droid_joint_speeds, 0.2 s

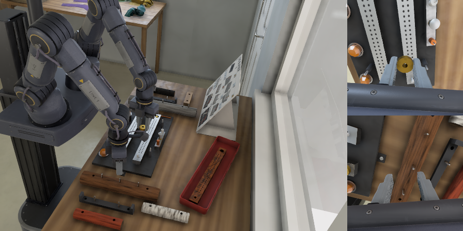R joints 8 30 -6 116 -31 33 -10, 399 -281 97, 0 1 -100, 39 -92 -1, 42. L joints -56 58 -31 96 14 43 103, 418 -48 113, 0 0 -100, 98 -20 0, 27. Torso joints 576. Base. Camera 686 -1027 910, -12 80 -58, 97 21 9

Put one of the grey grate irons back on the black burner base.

[0.42, -0.13, -0.17, -0.19, 0.29, 0.09, 0.04, 0.61, -0.31, 0.62, -0.11, -0.77, 0.37, 0.38, 1.11, 1.00, 0.000, 0.000, 0.000, 0.00]
